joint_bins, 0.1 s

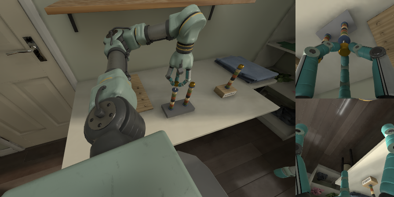R joints 117 18 -103 100 -96 98 138, 451 -34 227, 0 0 -100, 0 100 0, 142, tips 0 -82 147, 71 41 147, -71 41 147. L joints 111 80 -89 121 -127 136 164, 344 417 222, 1 0 -100, -99 13 0, 20, tips 0 17 147, 16 -9 146, -16 -9 147. Torso joints 255. Base. Head 67 46. Camera 56 77 551, 26 64 -72, 92 -38 0

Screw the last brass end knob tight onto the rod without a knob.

128 128 128 128 128 128 128 255 128 128 128 128 128 128 128 128 128 125 129 128 129 129 124 130 10 128 128 128 128 128 128 128 128 128 128 128 128 128 128 128
